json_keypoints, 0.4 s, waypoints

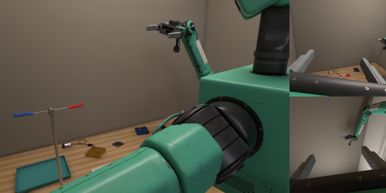R 508 -106 593, -5 100 -7, -96 -7 -27, 110. L 385 554 692, 80 -60 -7, -60 -80 -3, 110. Base. Camera -80 553 567, 69 -67 -28, -70 -72 0
{"right": {"points": [514.6, -225.3, 601.9, 571.0, -101.3, 610.7, 446.0, -110.1, 575.9]}, "left": {"points": [289.1, 625.9, 700.0, 345.9, 502.3, 689.8, 424.0, 606.2, 693.3]}, "base": [0.0, 0.0, 0.000]}

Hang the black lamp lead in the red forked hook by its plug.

{"right": {"points": [520.6, -219.5, 588.8, 559.9, -97.5, 591.1, 473.1, -102.3, 567.8]}, "left": {"points": [288.4, 626.1, 700.0, 345.2, 502.5, 689.8, 423.3, 606.4, 693.5]}, "base": [0.2, -0.2, 0.000]}
